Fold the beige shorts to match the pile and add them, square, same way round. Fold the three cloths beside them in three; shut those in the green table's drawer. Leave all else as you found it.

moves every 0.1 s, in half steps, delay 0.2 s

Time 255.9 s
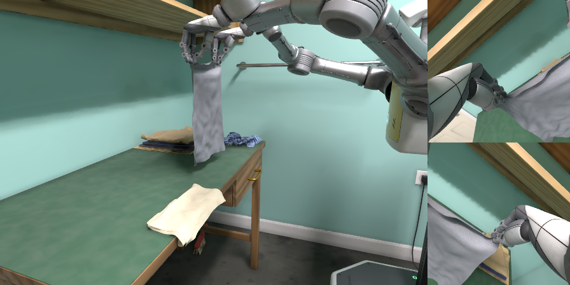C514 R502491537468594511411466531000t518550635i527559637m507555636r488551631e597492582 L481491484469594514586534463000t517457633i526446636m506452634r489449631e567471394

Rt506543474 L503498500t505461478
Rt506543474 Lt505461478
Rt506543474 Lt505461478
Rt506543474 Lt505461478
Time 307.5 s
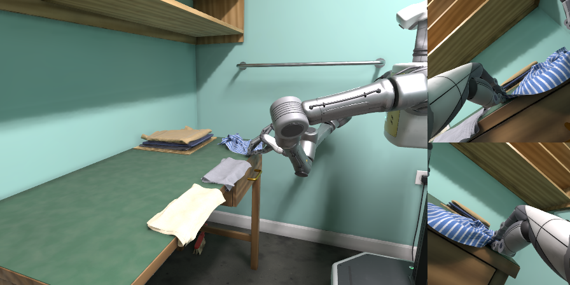C514 R558586602423557527446418519000t516535634i524549634m506552636r488552632e673565644 L538588552425558532553582477000t517456635i526445636m507449635r489449631e556535463

Rt503526491 Lt507455474
Rt503527490i500487494 Lt507455474
Rt503528489m500493496 Lt507455474
Rt503528488i501485493 Lt507455474
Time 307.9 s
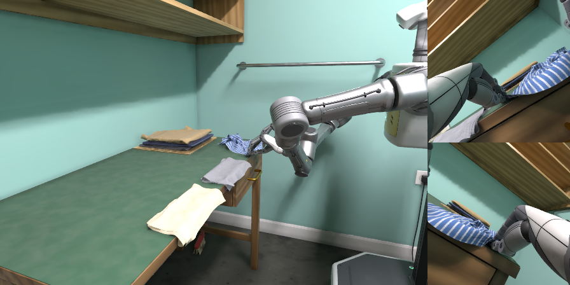C514 R558586602422557527446418519000t516536634i519550634m506550635r488552632e673565644 L538588552425558532553582477000t517456635i526445636m507449635r489449631e556535463

Rt503529488m500492495 Lt507455474
Rt503530488m499491495 Lt507455474
Rt503531487i497484492 Lt507455474
R500492497499500498500t504532486 L499492498499500498500t507455474
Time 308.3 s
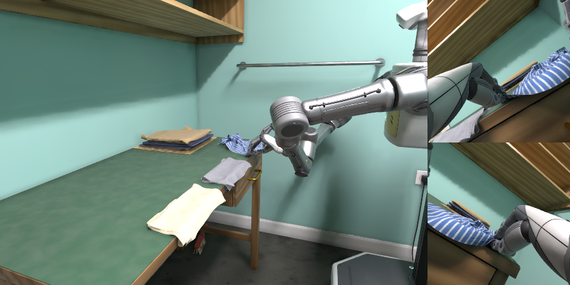C514 R558586602423557527446418519000t516537634i523550634m507551636r488552632e673565644 L538588552425558532553582477000t517456635i526445636m507449635r489449631e556535463

R499486498499500496500t504532485i496483491m499490494 L497484500499500496500t507455474
R494476499497500492500t504533485i495483491m499489494 L494472499497500492500t507455474
R491468501495500489500t504534484 L494466499496500491500t507455474e492464489
R491462501496500488500t504534484i494482491 L491460501495500489500t507455474e492458489
R491462501496500488500t504536483i494481490m497487493 L491460501496500488500t507455474e493456490
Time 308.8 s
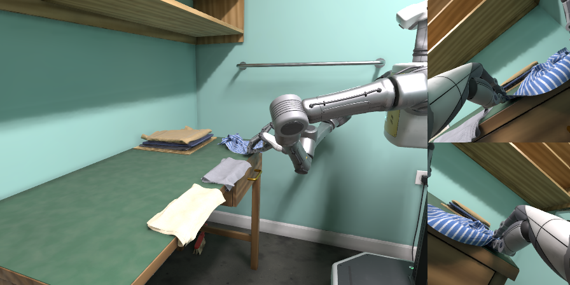C514 R558584602424560526444420520000t517538634i525550634m504551635r488552632e672563645 L538585552427560531555580476000t517456635i526445636m507449635r489449631e555533462

R491464501496500488500t505537482 L493462500495500489500t507455474
R493470500498500490500t505538481i494481489m497486492 L493466500496500491500t507455474
R494476499497502492500t505538481i494480489 L496472501497500492500t507455474
R496480498498500494500t505539480i494479488m500487492 L494478499498500494500t507455474
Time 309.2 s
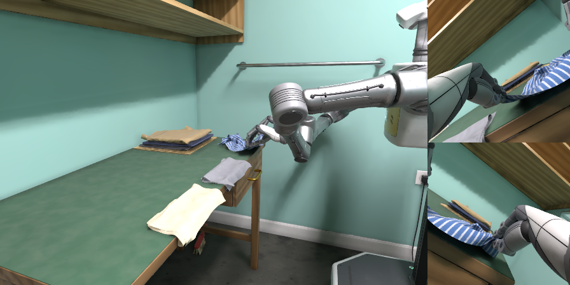C514 R556577603430567524437426522000t517538634i524550634m505552636r488552632e670557647 L536578553432567529561574474000t517456635i526445636m507449635r489449631e554524460

R497486500499500496500t505539479i493478488 L499486498t506455474
Rt505540478m498486491e492490503 L500494497499500498500t506455474
Rt506541478i493477487 Lt506455474
Rt506541478 Lt506455474
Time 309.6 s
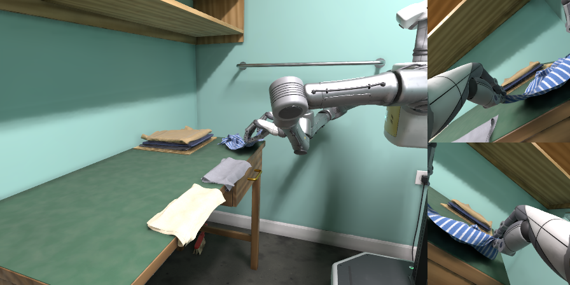C514 R555574603433571523433429523000t517539634i525551634m506552636r488552632e668554648 L535574553435570528565571472000t517456635i526445636m507449635r489449631e554520458

Rt506541478m499485491 Lt506455474
Rt506541478 L502498499t506455474
Rt506541478 L500498500t506455474 B500501499
R498498501t506541478 L500498503t506455474 B499502499
R497498502t506541478 L500498503t506455474 B498504498
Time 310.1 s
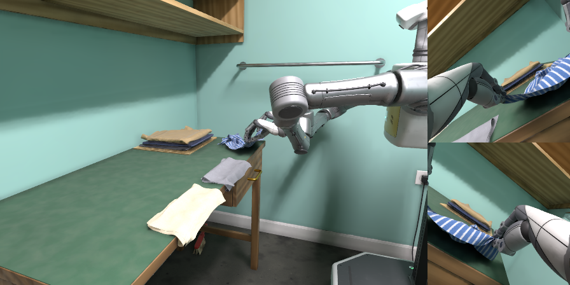C514 R554574603433571523433429523000t517539634i525551635m506552636r488552632e667553648 L535574553435571528565571472000t517456635i526445636m507449635r489449631e554520458

R498498504500498500500t506541478 L500498503t506455474 B497505498
R496498505t506541478 L498496504500498500500t506455474 B497506497
R495498506t506541478 L497498507t506455474 B497507496
R492498510t506541478 L497498510t506455474 B496509495
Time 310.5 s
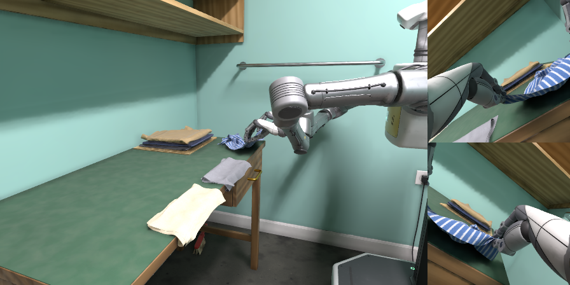C514 R555574603433571523433429523000t517539634i525551635m505552636r488552632e668553647 L535574553435571528565571472000t517456635i526445636m507449635r489449631e553521457

R491498511500498500500t506541478 L496500508500498500500t506455474e502498516 B495510495
R492496510t506541478 L496498508t506455474 B495511495
R492494513501496502500t506541478 L495496511501498502500t506455474 B495512494
R492498516t505541478 L495498513500498500500t506455474 B494513493
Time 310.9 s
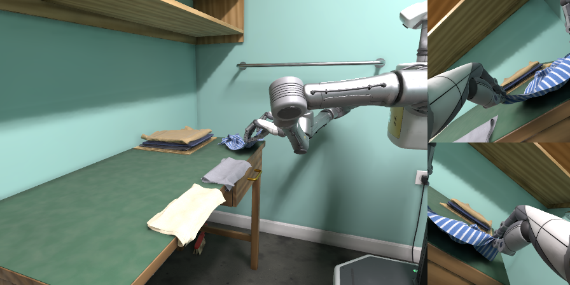C514 R554574603433571523433430524000t517539634i525551635m505552636r488552632e671552644 L535574553435571527565571472000t517456635i526445636m507449635r489449631e553521458

R490498517500498500500t506541478 L495500513500496500500t506455474 B493513493
R489498515500498500500t506541478 L494498512t506455474 B493514493
R487496516500496500500t506541478 L495498513500498500500t506455474 B493514493
R487498516500496500500t506541478e498488504 L493498515502498499500t506455474 B493515492
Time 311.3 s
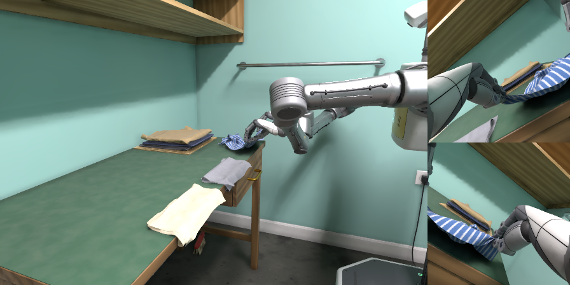C514 R555574604433571523433429524000t517539634i525551635m505552636r488552632e675551640 L535574553435571527565571472000t517456635i526445636m507449635r489449631e553521458

R488498518500496500500t506541478e498486504 L492498516502496499500t506455474 B493516492
R488498518t505541478 L492496516t506455474 B493516492
R485496518500496500500t505541478 L492496516501496502500t506455474 B492516492
R487496519t505541478 L494498516t506455474 B492516492
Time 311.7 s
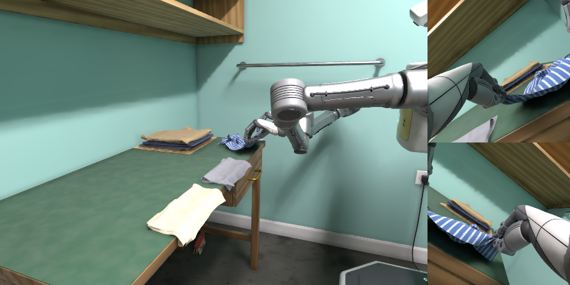C514 R555574604433571523433429524000t517539634i525551635m505552636r488552632e679548634 L535574554435571528565570472000t517455635i526445636m507449635r489449631e554522457

R488496521501496502500t506541478 L494498516500496500500t506455474 B492517491
R487496516t506541478 L493498515t506455474e505496521 B493516491
R487498516500496500500t506541478 L492498516500498500500t506455474 B493516492
R487498516t506541478 L494498516500498500500t506455474 B493515493
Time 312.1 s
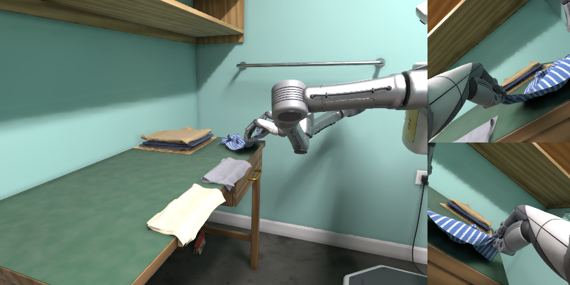C514 R555574604433570523434429523000t517539634i525551635m505552636r488552632e683547627 L535574554435571528565571472000t517455635i526445636m507449635r489449631e554523456

R488498518500498500500t506541478 L493498515500496500500t506455474 B493515493
R489496515500498500500t505541478 L495498513t506455474 B493514492
R489498515500496500500t505541478e493494500 L495498513500498500500t506455474 B493513493
R490498514t506541478 L494498512500498500500t506455474 B494512493
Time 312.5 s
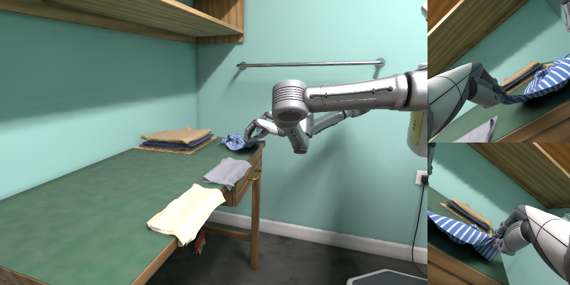C514 R554574604433571523433429524000t517539634i525551635m505552636r488552632e686547621 L535574554435571527565571472000t517455635i526445636m507449635r489449631e555522456

R492498513t506541478 L495496511t506455474 B495512494
R492498510500498500500t506541478 L495498511501498502500t506455474 B495511494
R491496509t506541478 L496498508t506455474 B495510495
R494496509501498502500t505541478 L497498507500498500500t506455474 B496509496
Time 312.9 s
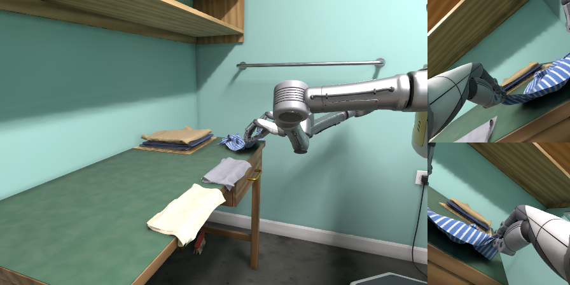C514 R555574604433571523433429524000t517539634i525551635m505552636r488552632e688546615 L535574554435571528565570471000t517456635i526445636m507449635r489449631e555523456

R495496506t505541478 L498496504t506455474 B496508497
R495498506t506541478 L498498504500498500500t506455474 B497506497
R496498505500498500500t506541478 L498498504t506455474 B498505497
Rt506541478 Lt506455474 B499503498
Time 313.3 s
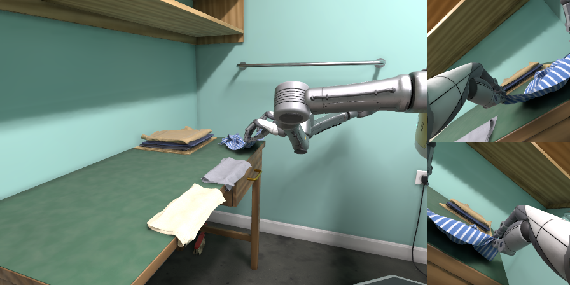C514 R554574604433570523434429524000t517539634i525551635m505552636r488552632e689546611 L535574554435571528565571472000t517456635i526445636m507449635r489449631e556524455

Rt506541478 Lt506455474 B499502499
Rt506541478 L500498497t506455474
Rt506541478 Lt506455474
Rt506541478 Lt506455474
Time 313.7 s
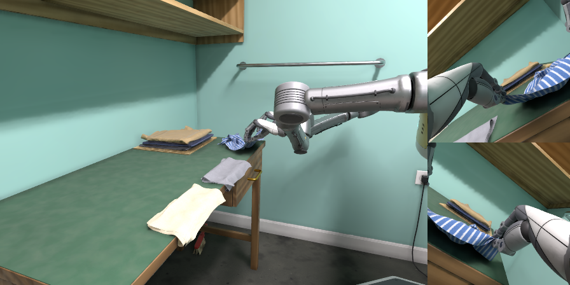C514 R555574604433570523434429523000t517539634i525551635m505552636r488552632e690547609 L535574554435571528565571472000t517456635i526445636m507449635r489449631e556524455

R499498498t506541478 Lt506455474
Rt506541478 Lt506455474
Rt506541478 Lt506455474
Rt506541478 Lt506455474
Rt506541478 Lt506455474
Rt506541478 Lt506455474
Rt506541478 Lt506455474
Rt506541478 Lt506455474
R499490498499500498500t506541478 L499490498499500498500t506455474
R493476500499500496500t506541478 L493476500499500496500t506455474
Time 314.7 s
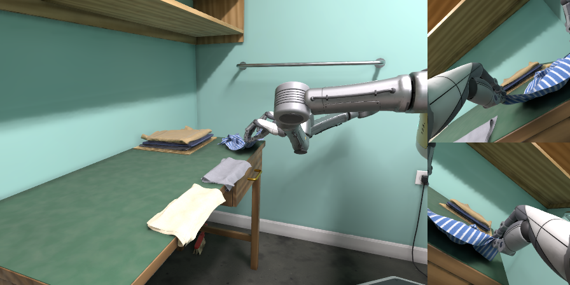C514 R555574604433570523434429524000t517539634i525551635m505552636r488552632e690547609 L535574554435571528565571472000t517456635i526445636m507449635r489449631e556524455

R485458503498500494500t506541478 L484460502498500494500t506455474
R478444503498500490500t505541478 L477446502496500491500t506455474e493460493
R475436506496500488500t505541478 L473438504495500489500t506455474e494448487
R476432507496500488500t505541478 L475432506496500488500t506455474e493448490
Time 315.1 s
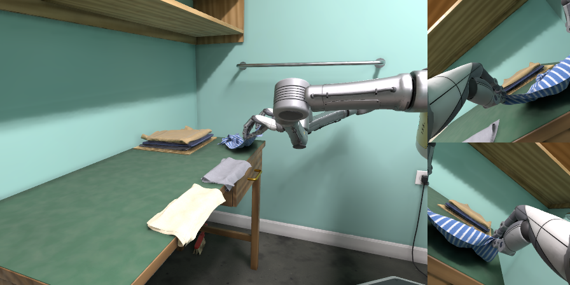C514 R552569605435573522431431524000t517539634i525551635m505552636r488552632e688542610 L533569555437573527567568471000t517455635i526445636m507449635r489449631e555521454

R477430506496500488500t505541478 L473432504496500488500t506455474
R477430506495500486500t505541478 L476432504496500488500t506455474
R476434504495500486500t505541478 L476434504495500489500t506455474
R476432504496500488500t505541478e465422495 L476434504495500489500t506455473e503452498
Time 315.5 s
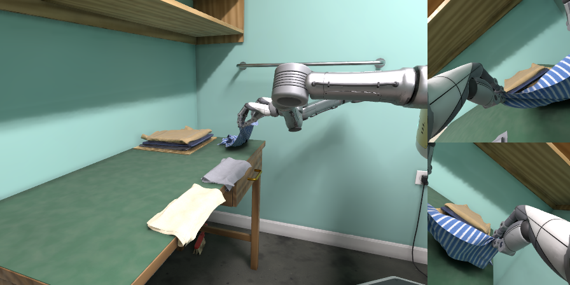C514 R547556607442579520426438526000t517540634i525551635m505552636r488552632e682528612 L528556556444579524573561469000t518455635i526444636m507449635r489449631e554511452

R477432506496502488500t505541478 L475432503495500489500t506455473
R477430506496502488500t505541478 L475430503496500488500t506455473
R479432505498500490500t505541478 L478434503496500488500t506455473
R478432503499500491500t505541478 L476432504497500492500t506455473e508464504
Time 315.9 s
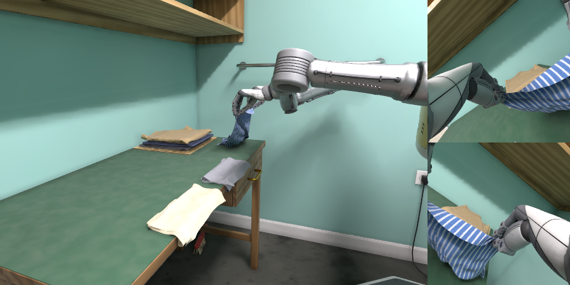C514 R543543609449584517421446528000t517540634i525551635m505552636r488552632e676512612 L523543557451584521578554467000t518455635i526444636m507449635r489449631e554501450

R479432505500500493500t505541478 L479434505t506456473e510462503
R479432505499500496500t505541478 L479432505499500498500t506456473
R481432504t505541478 L480434502499500496500t506456473
R481432504500502497500t505540478 L480432502t506456474
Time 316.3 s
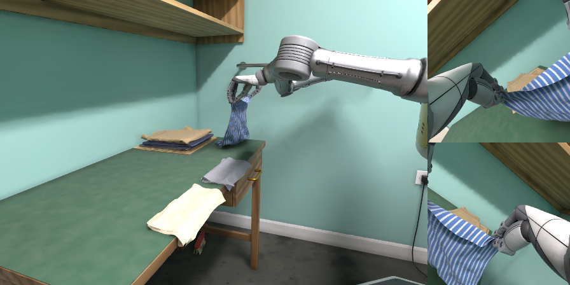C514 R538530610454587516417452529000t517540634i525551635m505552636r488552632e671499609 L518530559455587519580549465000t518455635i526444636m507449635r489449631e556493450

R481432504499502496500t505540478e469452477 L481432504500500497500t506456474
R480432502t505541478e471452476 L481434504499500498500t506456474
R481432501499500498500t505541478 L482432503499500498500t506456474
R482434503500500497500t505540478 L482432503499500498500t506456474
